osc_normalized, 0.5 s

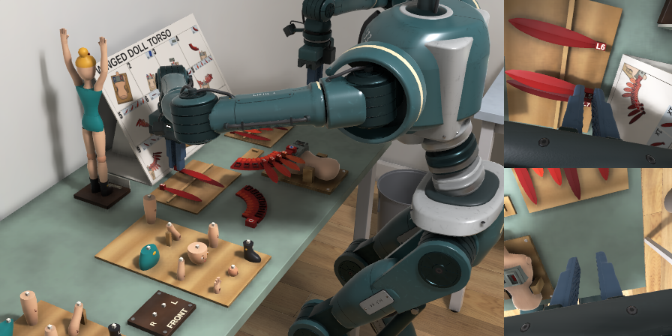R 334 -187 139, 0 0 -100, 0 -100 0, 22. L 518 161 48, 0 -1 -100, 100 -3 0, 11. Base. Camera -338 1396 909, 41 -76 -50, -88 -47 1

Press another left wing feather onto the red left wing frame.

[0.000, 0.000, 0.000, 0.000, 0.000, 0.000, 0.61, -0.239, -0.055, 0.351, 0.005, 0.005, -0.298, 0.84, 0.000, 0.000, 0.000]
